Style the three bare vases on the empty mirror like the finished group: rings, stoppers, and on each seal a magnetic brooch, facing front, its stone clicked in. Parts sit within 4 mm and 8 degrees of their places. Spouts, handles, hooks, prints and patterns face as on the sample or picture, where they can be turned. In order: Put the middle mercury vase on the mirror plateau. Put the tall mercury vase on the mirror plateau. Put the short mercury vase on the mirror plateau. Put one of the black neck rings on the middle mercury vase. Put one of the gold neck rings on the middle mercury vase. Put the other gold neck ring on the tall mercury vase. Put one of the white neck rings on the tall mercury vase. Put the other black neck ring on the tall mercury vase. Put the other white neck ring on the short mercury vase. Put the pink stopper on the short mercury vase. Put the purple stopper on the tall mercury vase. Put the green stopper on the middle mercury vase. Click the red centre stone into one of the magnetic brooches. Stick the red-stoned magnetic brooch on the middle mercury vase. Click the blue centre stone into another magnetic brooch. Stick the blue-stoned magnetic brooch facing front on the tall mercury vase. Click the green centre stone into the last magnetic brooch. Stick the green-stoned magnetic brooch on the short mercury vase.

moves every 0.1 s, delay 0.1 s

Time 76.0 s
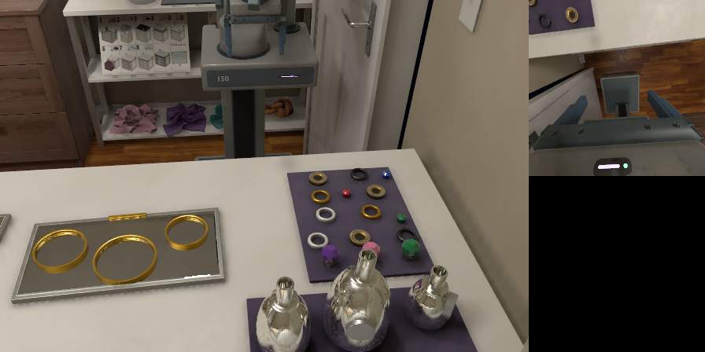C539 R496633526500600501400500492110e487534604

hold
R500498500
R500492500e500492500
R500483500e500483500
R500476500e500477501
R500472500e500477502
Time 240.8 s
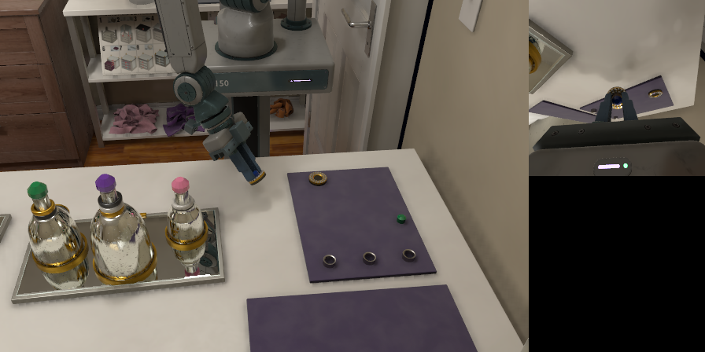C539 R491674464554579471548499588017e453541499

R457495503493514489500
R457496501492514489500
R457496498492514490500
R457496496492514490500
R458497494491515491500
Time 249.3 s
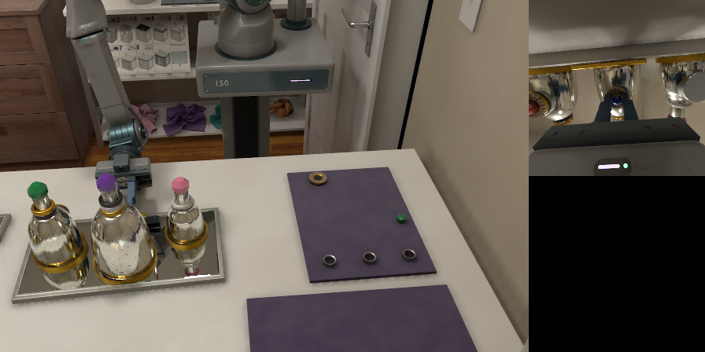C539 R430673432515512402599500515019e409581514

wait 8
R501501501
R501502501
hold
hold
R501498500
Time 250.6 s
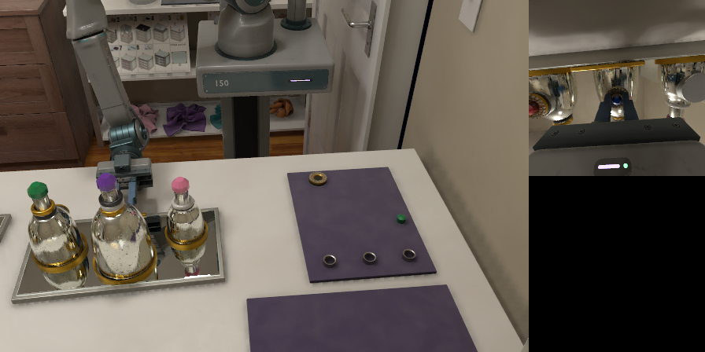C539 R431673433515511402599500515018e409582514

hold
hold
R500499500
hold
hold
R500499500
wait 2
R500499499
R500499498
hold
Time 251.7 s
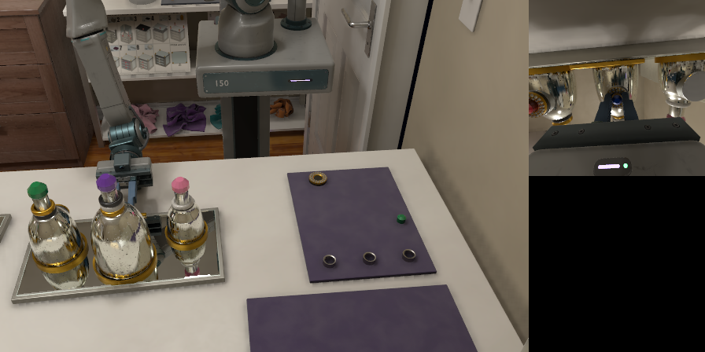C539 R431672432515511402599500515018e409581514

R501500499
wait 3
R500500500
hold
R500500500500500500512
hold
hold
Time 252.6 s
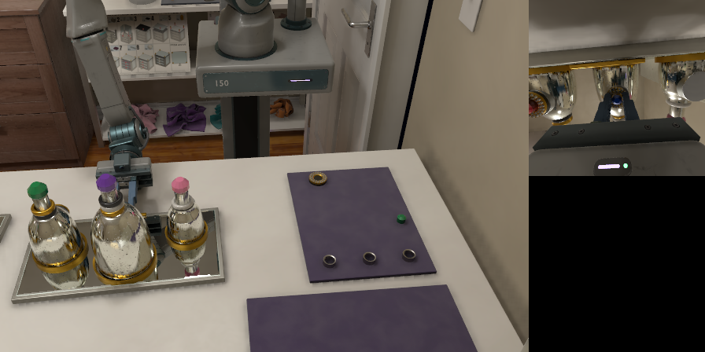C539 R431672433515511402599500515030e409581514

hold
hold
hold
hold
hold
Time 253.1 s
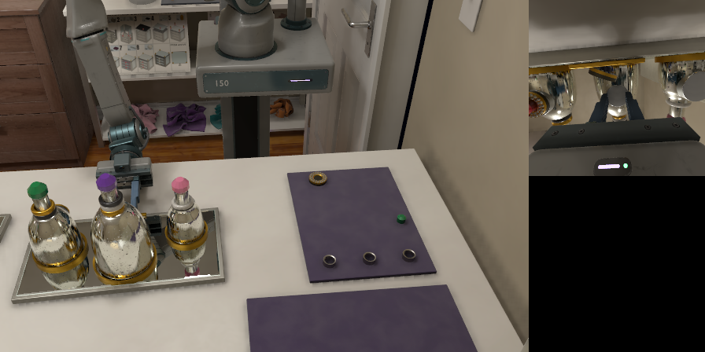C539 R431672432515511402599500515030e409581514

hold
hold
hold
hold
hold
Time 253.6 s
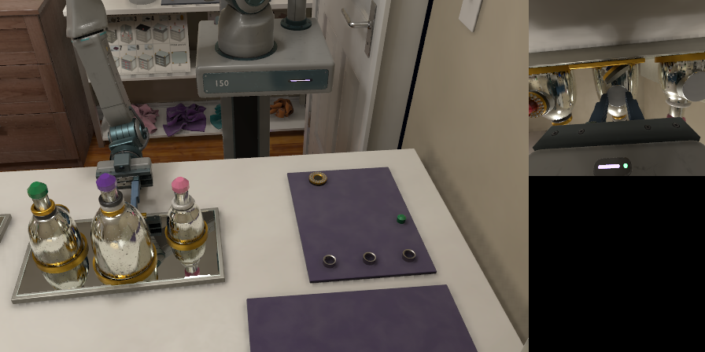C539 R431673432515511402599500515030e409581514

hold
R499500509
R497500519501499500524
R496499522507497501500
R496499518513495502500
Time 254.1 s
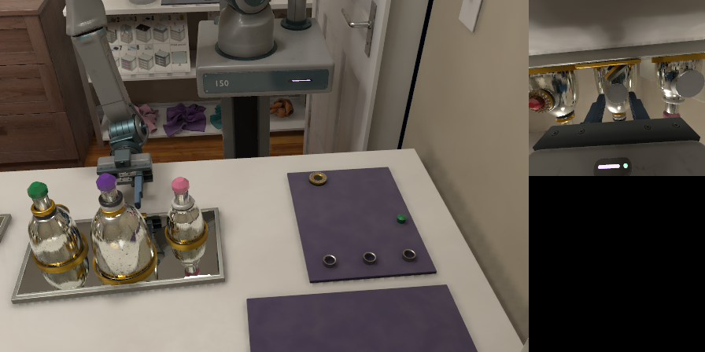C539 R430673438516515402599500516054e408578517

R496497513516494503500
R496495510518493504500
R495493507518493505500
R495492506518493505500
R496492504518493505500
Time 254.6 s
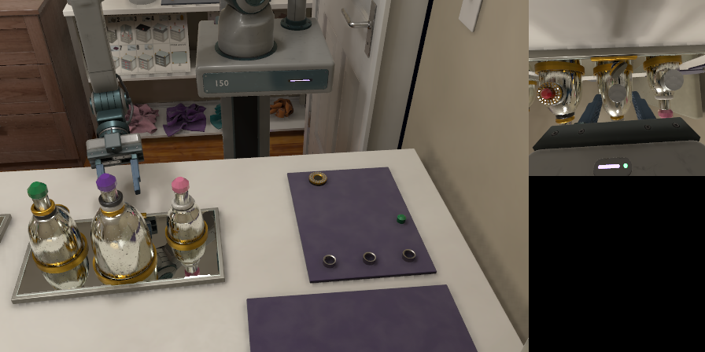C539 R428670443524542413596500527054e415562517

R496492503518493505500
R498492501517494506500
R498492500517494507500
R498491500517494507500
R498491499517494507500
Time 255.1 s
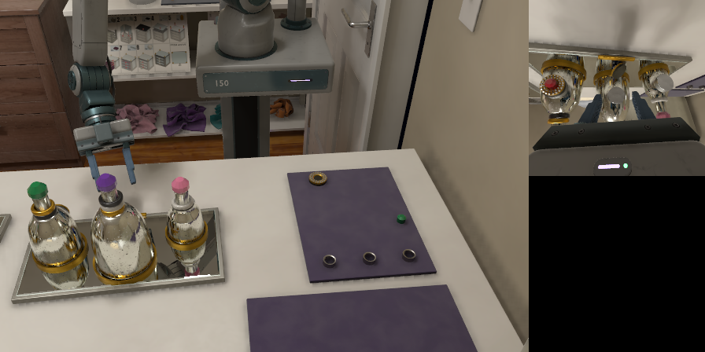C539 R426666444528571436592500539054e431544514

R499492498517494508500
R500493497517494508500
R502493496517495508500
R503494496517495509500
R504494495517495509500
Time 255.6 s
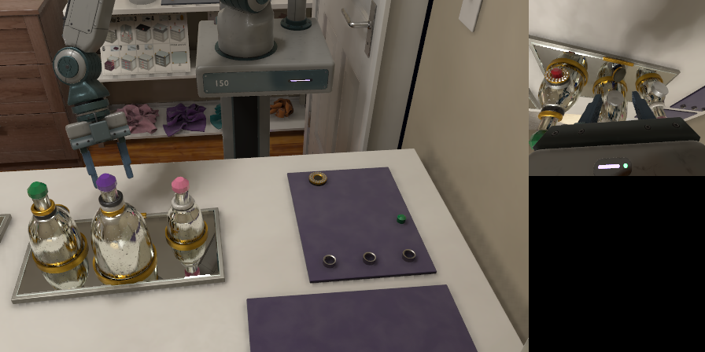C539 R426662443521590463588500548054e450538504

R505495495517496509500
R506496495516496510500
R506497494516496510500
R506499495515497509500
R505501496513498508500
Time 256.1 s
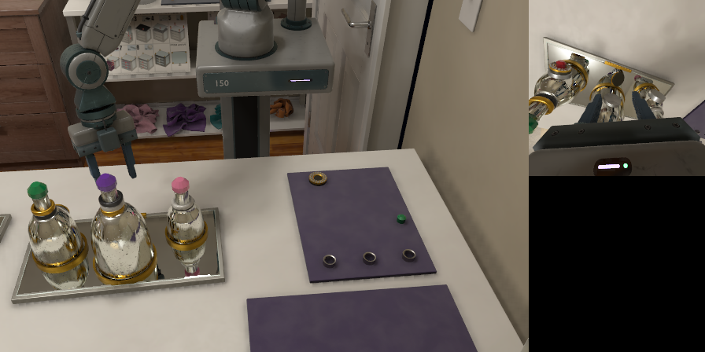C539 R428660440507599491584499554054e470541491

R503501498509498506500
R502501500505498504500
R500501501503499502500
R500500500
hold
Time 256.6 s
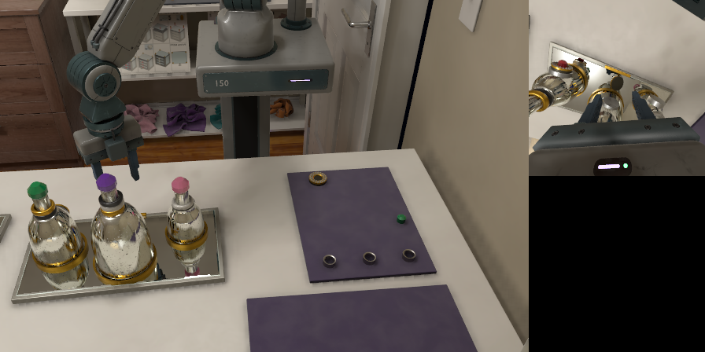C539 R429660439500600501583499556054e476544487

hold
hold
R501508501497502498500
R502516503494504497500
R502523504491507495500
R502524503488509493500
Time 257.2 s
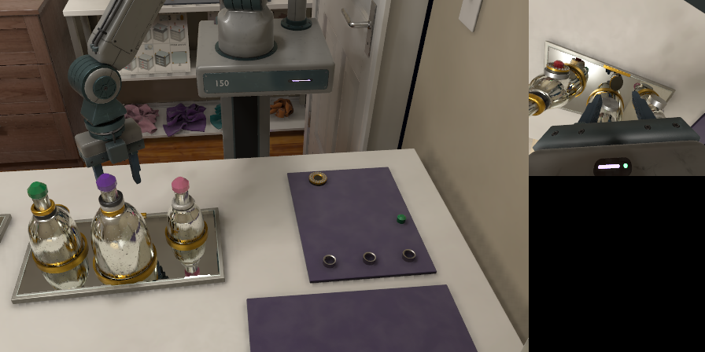C539 R430664440503600496585500553054e472544488

R501523502486510492500
R499519501486510493500
R499516500487509494500
R499515498488508495500
R499514498491506496500
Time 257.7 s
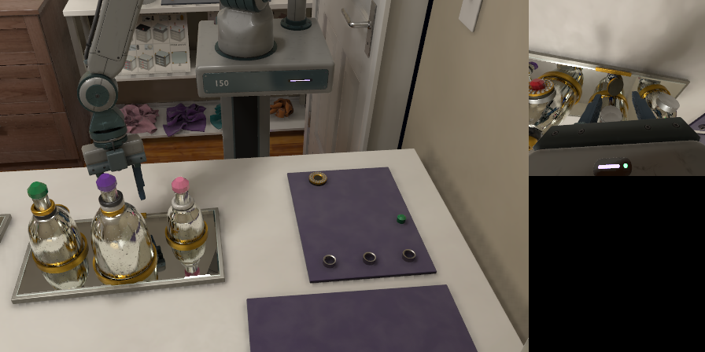C539 R430675441512595471592500538054e452545495

R499513499494504498500
R500508499497502499500
hold
hold
hold
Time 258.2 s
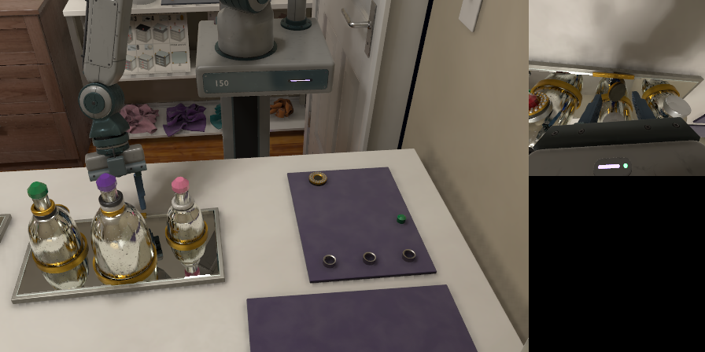C539 R430679440513592464594500533054e444547498

hold
R501506498500499500500
R502512496500497500500
R503515494500497500500
R502514494500498500500
R502511496
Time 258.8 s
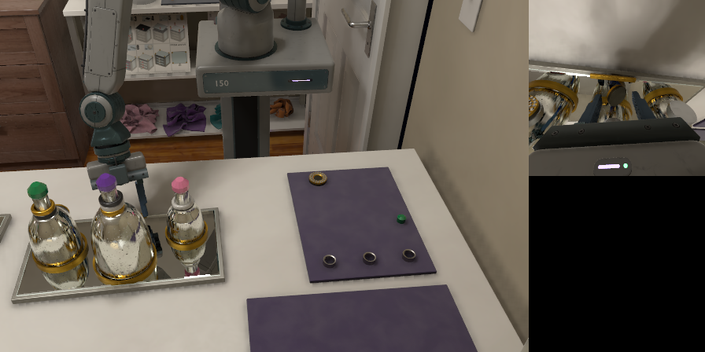C539 R431684438514592464593500536054e443551496

R502509497
hold
hold
R500500500
R500500500500500500497
hold
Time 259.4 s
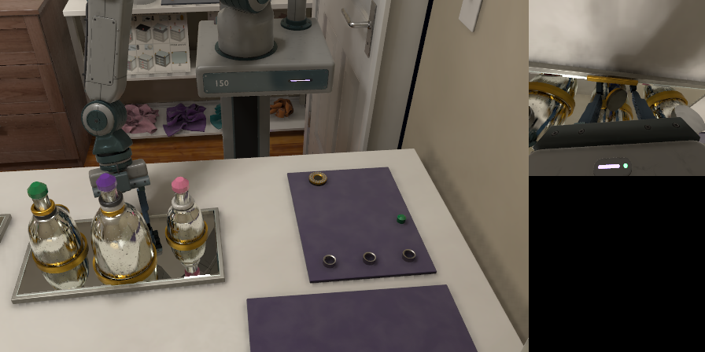C539 R431687437514592464593500537054e442554495

R500500500500500500497
hold
R500500500500500500497
hold
R500500500500500500497
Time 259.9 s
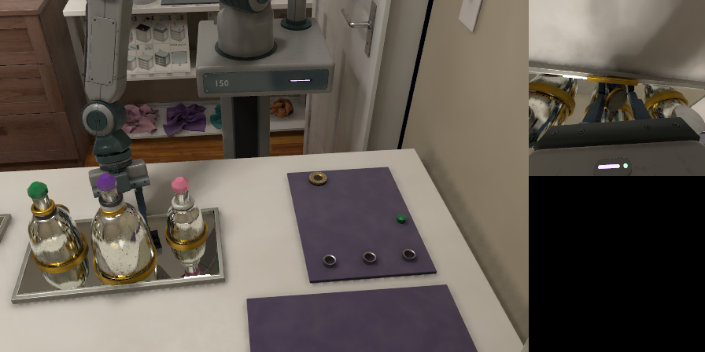C539 R431687437514592464593500537045e442554495

hold
R500500500500500500497
hold
R500500500500500500497
hold
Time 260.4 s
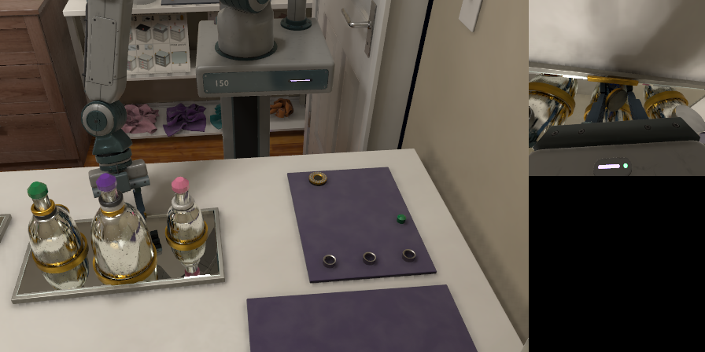C539 R431687437514592464593500537037e442554495

R500500500500500500497
hold
R500500500500500500497
hold
R500500500500500500497
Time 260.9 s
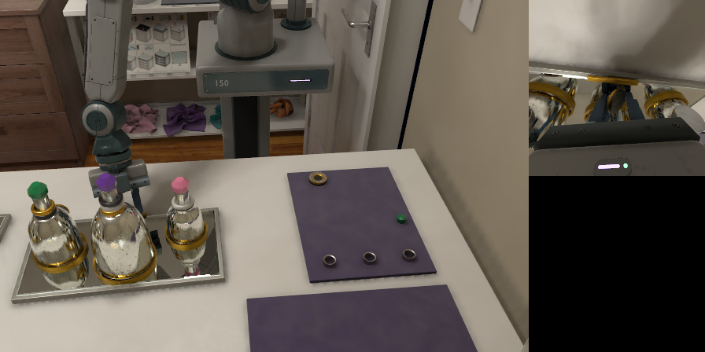C539 R431687437514592464593500537031e442554495

hold
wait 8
R500500500500500500490
R500500500500500500490
R500500500500500500490
hold
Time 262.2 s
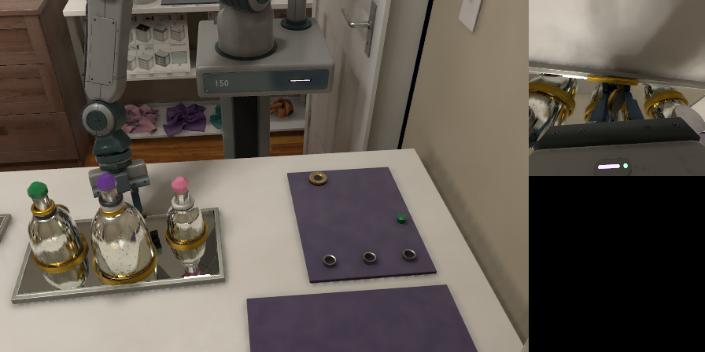C539 R431687437515592464593500537030e442554495

hold
hold
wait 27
R499490503
R500480507500499500500
R511470514499495500479
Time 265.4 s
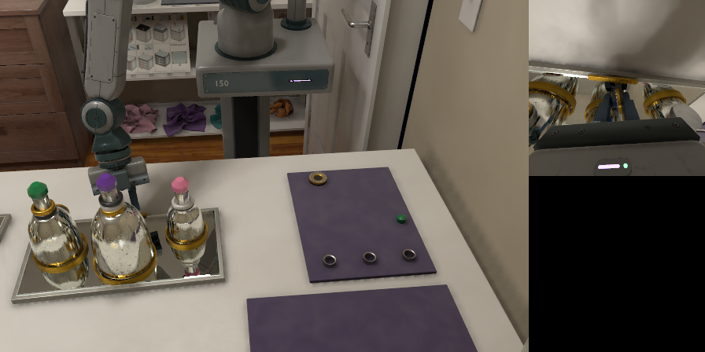C539 R431683438515592464593500537021e443551496

R516475514499493500500
R511487507
R503498501
hold
hold
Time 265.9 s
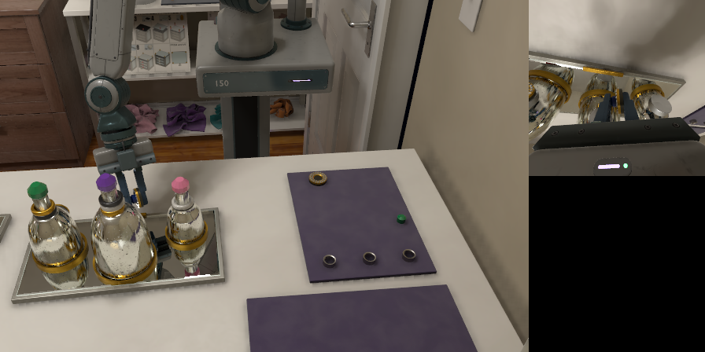C539 R435677442517592464590500543020e445545500

hold
R500500500
hold
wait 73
R498491499500502503500
R495482497501505506500
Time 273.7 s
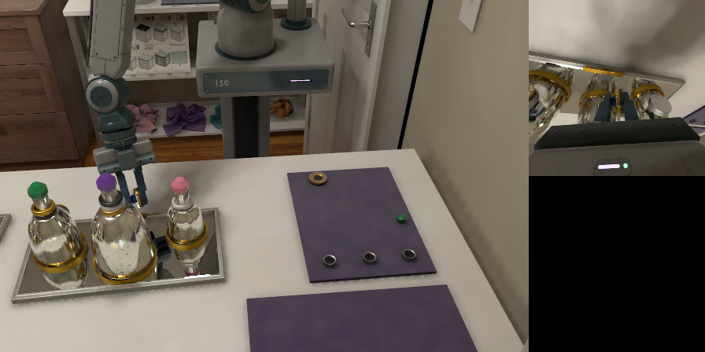C539 R435676442515592464591501542020e446544500

R488475493503508510500
R480474490504511513500
R474478491504513515500
R470485497504513515500
R468493503505514515500
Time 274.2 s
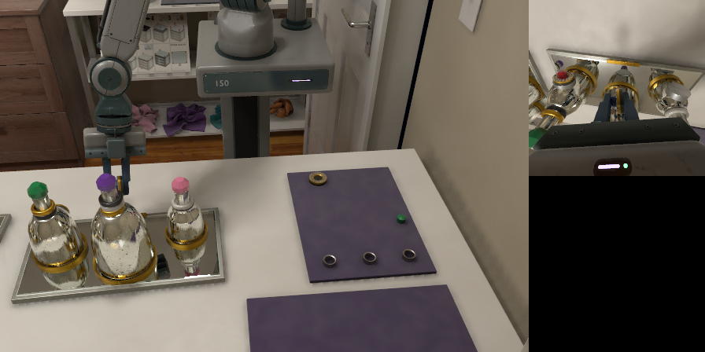C539 R424664438489595470595520525020e467538495

R467499510506514514500
R467506517506514514500
R467512524506514514500
R468518531507515513500
R470523535507515512500
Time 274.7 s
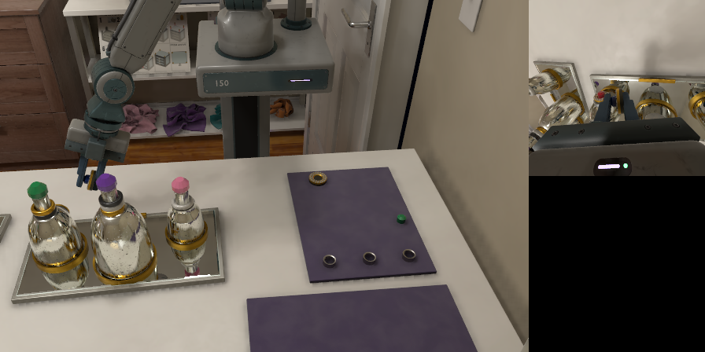C539 R407668448460591486591541504020e483549483

R473529539507514512500
R476534540508514511500
R483534531507512509500
R490531519505509507500
R496524510503505504500
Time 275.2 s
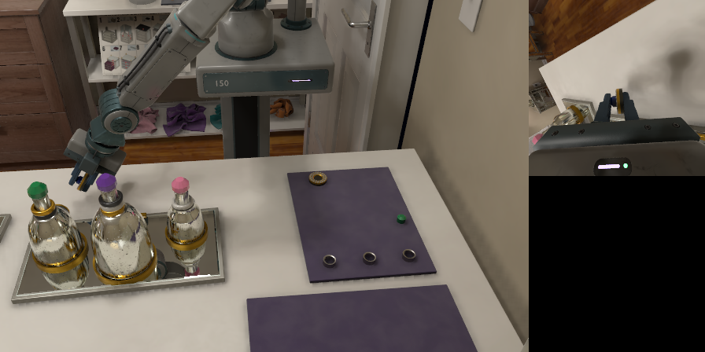C539 R397683464444583507582556491020e492573471

R499517504
R500509501
hold
hold
hold
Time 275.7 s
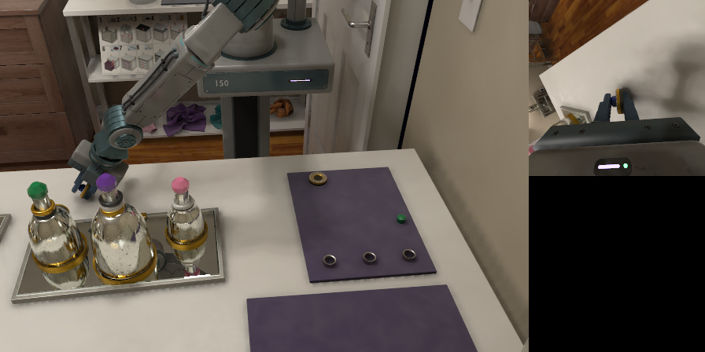C539 R397688466443582509581557490020e492578469

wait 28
R500500500500500500510
R500500500500500500506
hold
hold
R501499500
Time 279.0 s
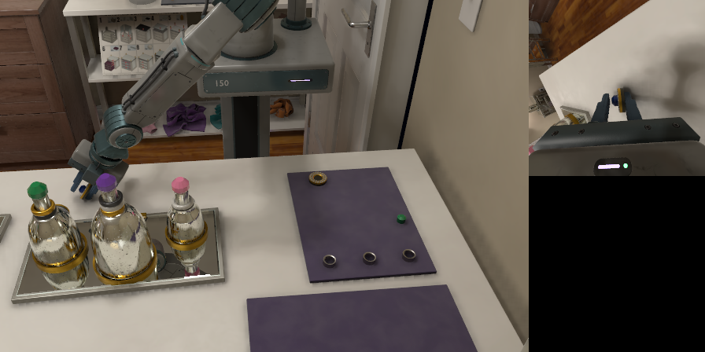C539 R397688466443582509581557490026e492578469

R502496500
R504494499
R504494499
R506495499500500500522
R508497499
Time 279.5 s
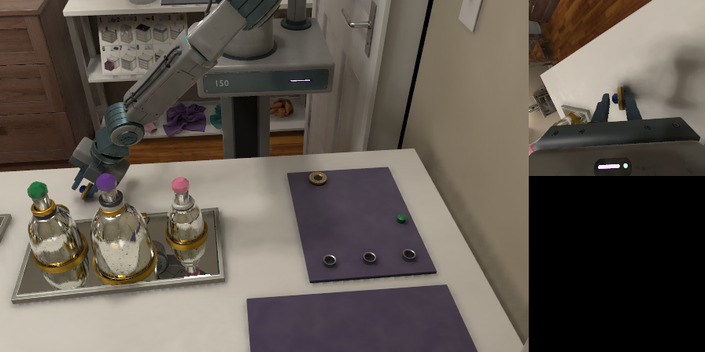C539 R398686465443582509581557490026e495576470

R510499499
R511500499
R511501499
R510500499
R507500499
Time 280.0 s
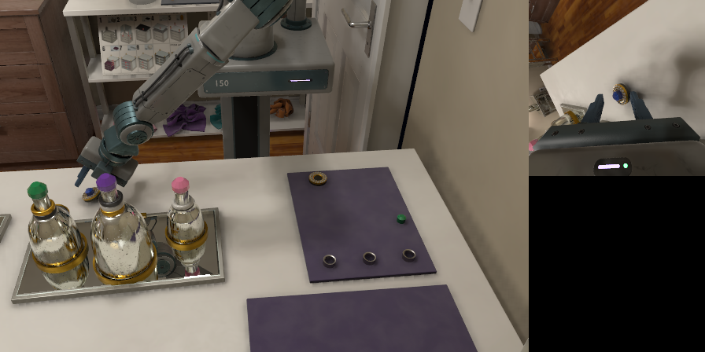C539 R403686465443582509581557490048e500577470

R503500499
hold
hold
hold
hold
R504495499500499499500
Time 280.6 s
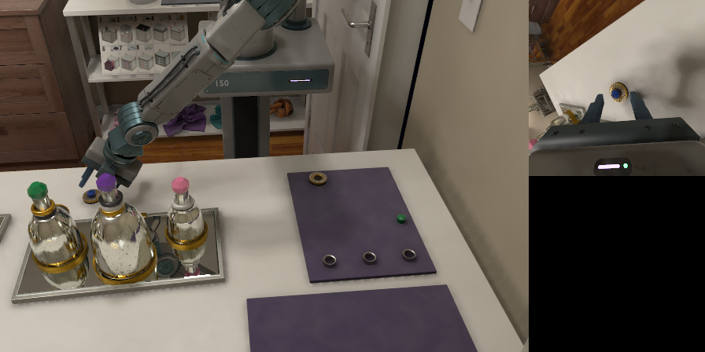C539 R405686464443582509581557490048e501577470

R507491499500498497483
R507492500500496492500
R504496502501494487500
R501498502501493484500
R500499501502492483500
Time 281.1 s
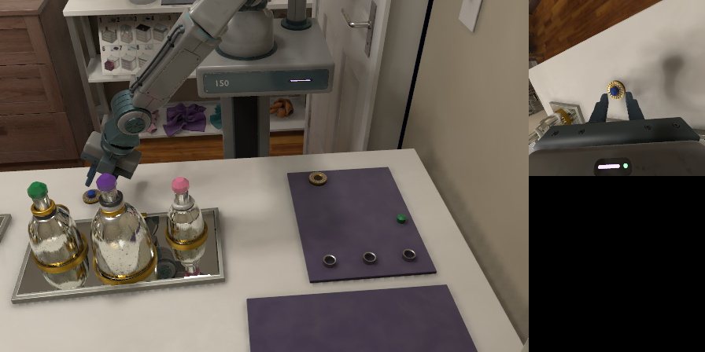C539 R407683465457590506590543497031e490564474

R498499501503491483500
R496500501503491483500
R494501501503492483500
R493502501504492484500
R492503501504492486500
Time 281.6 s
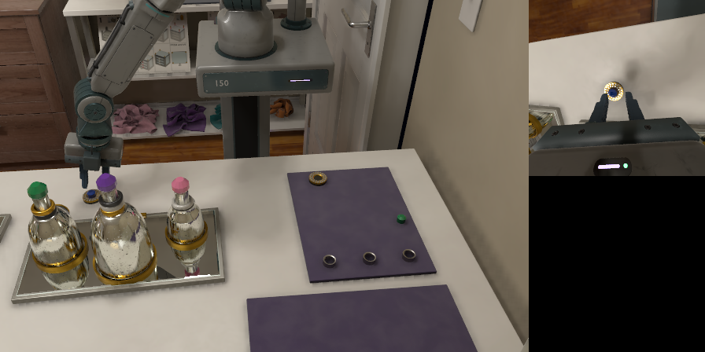C539 R405683465484599507598515513031e470559479

R493503501504493488500
R494503501503495491500
R496502500502497495500
R498501500501499498500
hold
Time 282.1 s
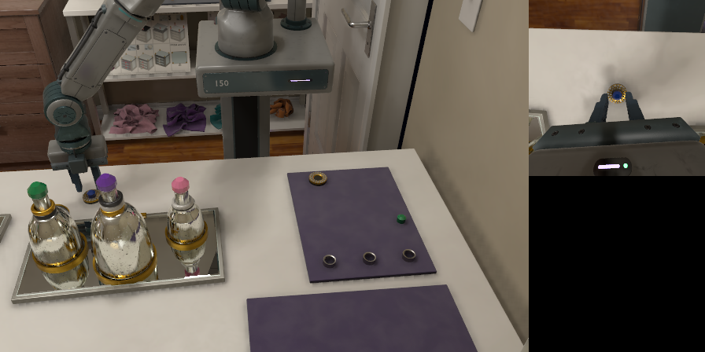C539 R402684465497599511598500521031e462563479

hold
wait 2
R501504500
R501509500500499499500
R500511501
R500509500500500500500
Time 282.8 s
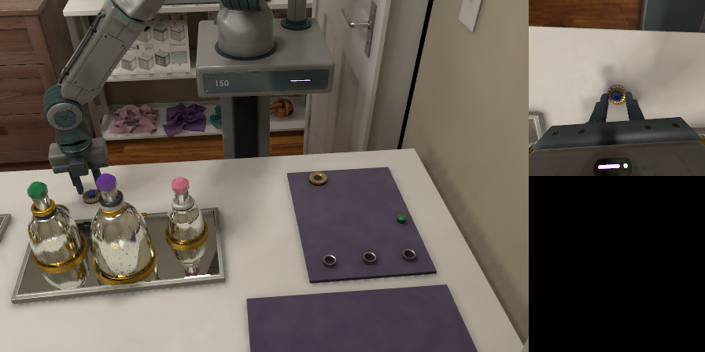C539 R403687466498599511598499522031e461565478

R500505500
hold
hold
R500500500500500500469
hold
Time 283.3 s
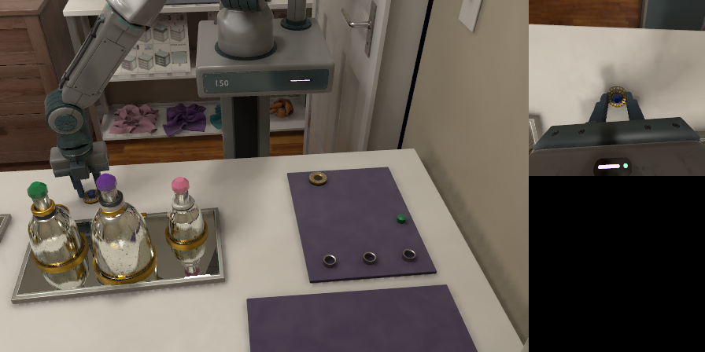C539 R403689466498599511598500522018e461566478

hold
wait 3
R500494500498500500500
R500488499496500499500
R500488499491499498500
R501492499485498496500
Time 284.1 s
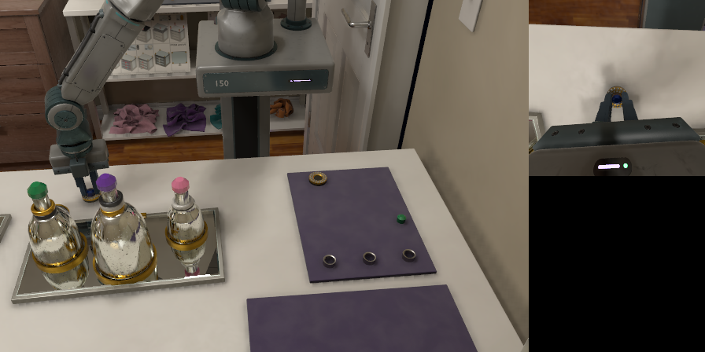C539 R403686465499600507598500522017e459561481

R502493497482498495500
R504492497481498495500
R507492496481498495500
R508492495481498495500
R509492494481499495500e457489546
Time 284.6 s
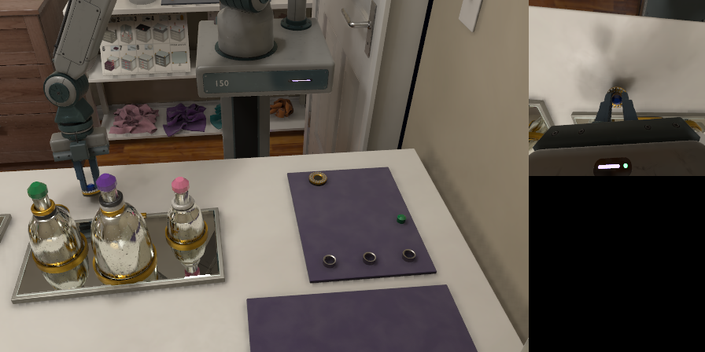C539 R405682464507597476597500526017e440549500

R511493492481499495500e458495546
R512492492480499495500e462501543
R513492491480500494500e467506537
R513493490481501494500
R514494489481501495500
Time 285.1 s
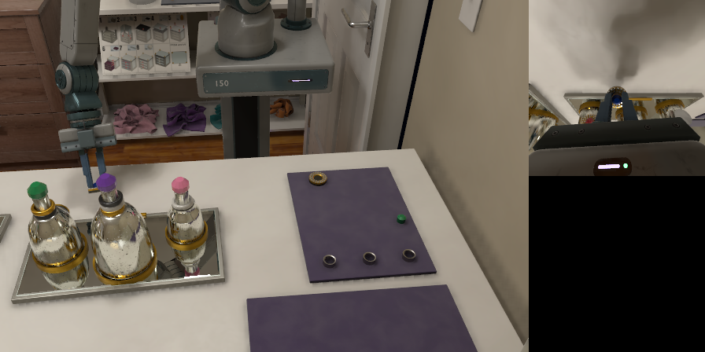C539 R411678459515582445597499526017e422549521

R514494489480501495500
R514493489480501495500
R515493489481502495500
R515494488481502496500
R515494488481502496500
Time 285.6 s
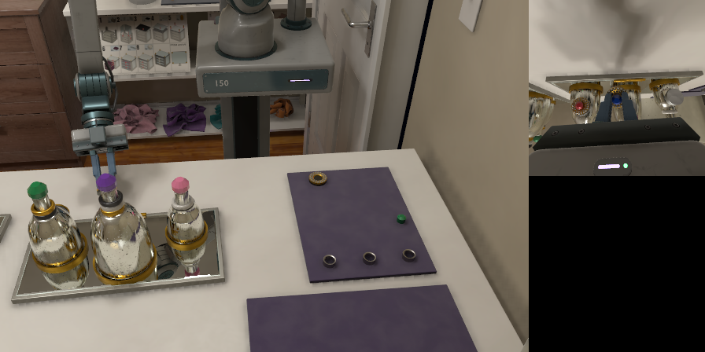C539 R418675453519557420597499523017e412558527

R514494488481503496500
R515494487481503496500
R515495487481503496500
R514496487482503497500
R512498488485503497500
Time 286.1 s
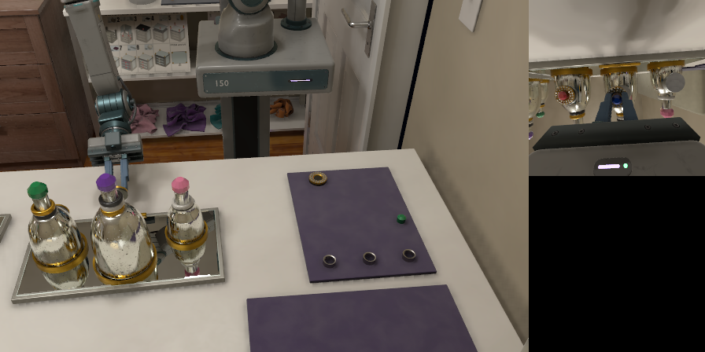C539 R426672447517526405598500518017e404575528

R509499489489502498500
R506501492493501499500
R503501495
R501500498
R500499500500500500500
